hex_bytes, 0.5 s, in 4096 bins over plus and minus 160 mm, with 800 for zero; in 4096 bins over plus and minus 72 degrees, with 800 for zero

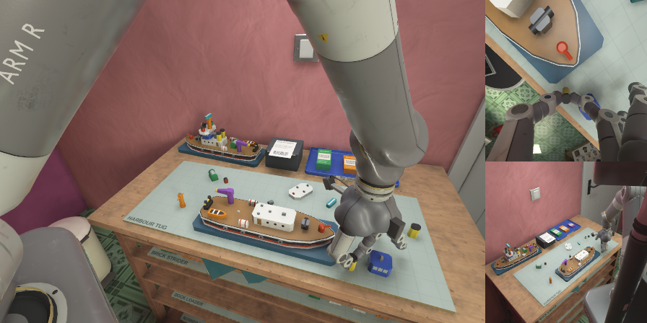R 210 456 331, 0 100 0, 89 0 46, 10, tips 0 -18 175, 30 114 165, 0 15 178, -30 112 168. Base. Camera 505, -3 53 85, 100 5 0

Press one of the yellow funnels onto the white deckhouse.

9E86BB5157F480E66DFFF8008EA7718007698588006B070080079E838800800800
